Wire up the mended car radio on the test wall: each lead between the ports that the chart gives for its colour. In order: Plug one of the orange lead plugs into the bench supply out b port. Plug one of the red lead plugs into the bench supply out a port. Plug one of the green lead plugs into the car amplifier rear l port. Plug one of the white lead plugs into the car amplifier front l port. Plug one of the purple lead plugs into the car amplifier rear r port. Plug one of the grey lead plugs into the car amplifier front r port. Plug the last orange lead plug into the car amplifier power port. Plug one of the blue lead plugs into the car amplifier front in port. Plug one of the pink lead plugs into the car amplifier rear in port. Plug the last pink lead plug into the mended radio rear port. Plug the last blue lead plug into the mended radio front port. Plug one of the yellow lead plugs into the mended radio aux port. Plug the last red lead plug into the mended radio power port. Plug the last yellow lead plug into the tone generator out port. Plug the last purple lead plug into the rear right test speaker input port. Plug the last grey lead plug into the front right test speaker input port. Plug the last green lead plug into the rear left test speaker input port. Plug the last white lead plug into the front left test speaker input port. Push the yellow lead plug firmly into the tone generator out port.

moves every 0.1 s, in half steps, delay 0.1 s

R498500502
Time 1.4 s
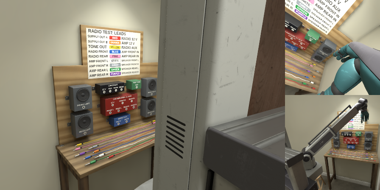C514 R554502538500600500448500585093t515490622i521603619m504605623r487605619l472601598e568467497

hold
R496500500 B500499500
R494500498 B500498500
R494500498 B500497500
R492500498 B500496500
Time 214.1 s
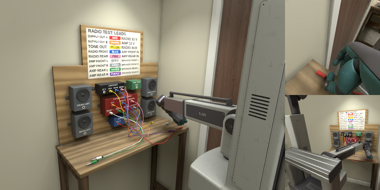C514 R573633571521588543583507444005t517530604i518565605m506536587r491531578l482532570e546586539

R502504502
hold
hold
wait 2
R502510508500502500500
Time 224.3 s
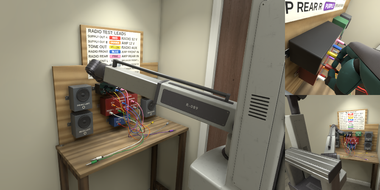C514 R447569530484595528570491571000t518538605i520556603m507532569r492529563l483531555e460531482

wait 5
R500500504
R498500506502500502500t502518487i504484488m500501501l500500502
R498500506504500504500t502521484i504482485
R498500504508498508500t503523482i505480483
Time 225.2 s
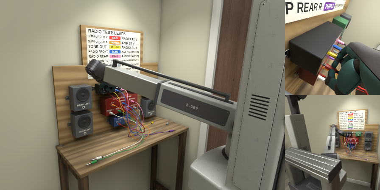C514 R446569530483594529570491571000t518538605i519556603m507532569r492529563l483531555e460531481

R500500504511498511500t504526479i506478480
R500500504511498511500t505528476i507476477
R498500504508498508500t505529474i507475475
hold
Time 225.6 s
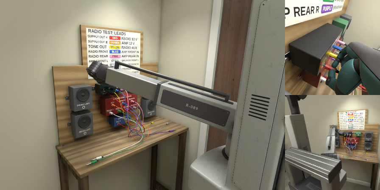C514 R446569531475590536570491571000t518538605i519556603m507533570r492529564l483531556e463533478

hold
hold
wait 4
R498500506
R495502510
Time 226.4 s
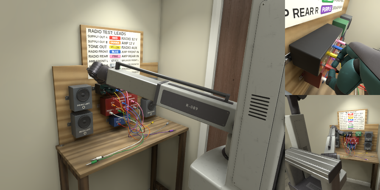C514 R446569531474590536570491571000t517538605i519557603m507533570r492529564l483531556e463533478

R491502514
R487502515
R487502517500500500500
R491502516
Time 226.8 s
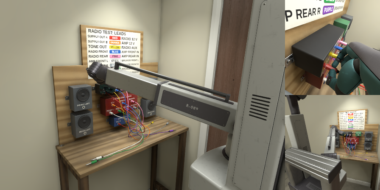C514 R445569532474590536570491571000t516539605i519557603m507533570r492529564l483531556e462534480

R491502514
R493502514
hold
hold
hold
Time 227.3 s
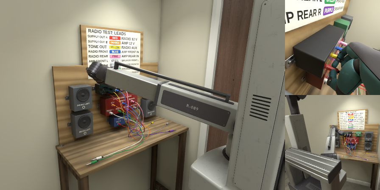C514 R444569532474589537570491571000t515539604i519557603m507533570r492529564l483531556e461534480

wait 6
R497500510
R500500506
R502500504
R502500502t505522482i505479483
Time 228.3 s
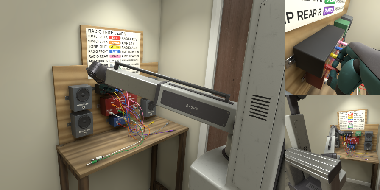C514 R444569532474589537570491571000t515539604i519557603m507533570r492529564l483531556e462533480

R502500502t502509495i502492495r500500499l500500501
R502500502t499500500i500501500r499500500l499500500
R502500502t499499500r499500500l501500500
Rt500499500i499501500r501500500l501500500
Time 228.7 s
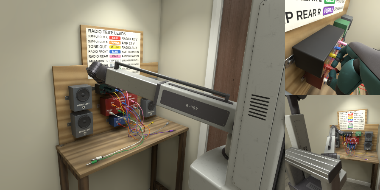C514 R445568532474589537570491571000t515538605i520558604m507533570r492529564l482531556e462533480

Rt500499499i499501500r501500500
Rt500497499i499503500
Rt500493500i499507501m500500504r499500503l500500502
Rt502493501i499508501m500501505l500500509
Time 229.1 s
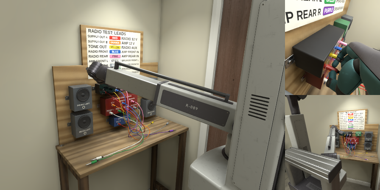C514 R445569532474590536570491571000t515536604i519560604m507533570r493529564l483531556e462533480

Rt502497500i499504501m500502511r499501509l500500506
R502498502i500500501m500501506r499501506l500501509
R504490498t501501499i500499500m500501504l500501504
R508482494t501500500m500501503r500501503
